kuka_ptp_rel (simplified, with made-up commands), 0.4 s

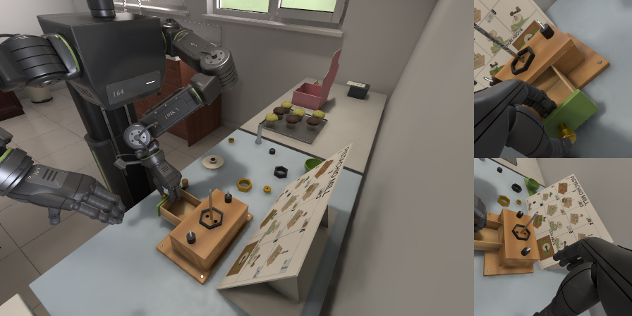R joints 118 89 -114 114 109 -60 -28, 437 -344 272, 0 1 -100, 66 75 0, 81, tips 13 -10 103, 18 89 104, 3 90 105, -11 90 102, -24 88 86. L joints 86 -12 -119 101 53 -81 127, 353 -129 72, -11 1 -99, -99 -4 11, 26, tips 14 -19 104, 19 -58 105, 6 -58 105, -9 -36 47, -18 -35 42. Torso joints 768. Base. Camera 771 -409 591, -42 67 -62, 83 56 4

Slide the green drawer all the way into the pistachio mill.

R: PTP_REL {A1 0.23, A2 -0.04, A3 0.23, A4 -0.07, A5 0.15, A6 -0.40, A7 0.11}
L: PTP_REL {A1 -0.51, A2 1.55, A3 -1.81, A4 0.41, A5 -5.72, A6 0.36, A7 -1.88}
L: GRIP(11.6)
SET_torso({t1 -2.6})
